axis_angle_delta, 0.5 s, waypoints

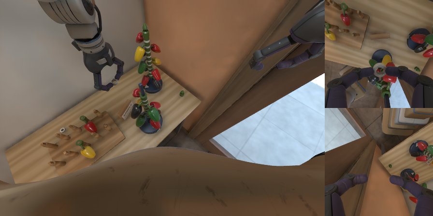R 287 -281 1218, 15 0 -99, -4 100 0, 39, tips 0 -28 130, 0 27 131. L 359 152 1100, 1 1 -100, 86 -51 0, 20, tips 0 20 129, 0 -16 130. Base. Camera 79 -5 1437, 45 -3 -89, -6 -100 0

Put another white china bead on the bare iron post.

right position: 0.0 -0.1 0.0; rotation: 0.97 -0.25 0.05 0.1; gripper: 3.9; thumb: 0.0 0.0 0.0; index: 0.0 0.1 0.0
left position: -3.9 -10.0 7.7; rotation: -0.51 0.71 0.49 1.2; gripper: 0.5; thumb: 0.0 -1.1 -0.6; index: 0.0 1.7 -0.9
base: 0.0 0.0 0.0
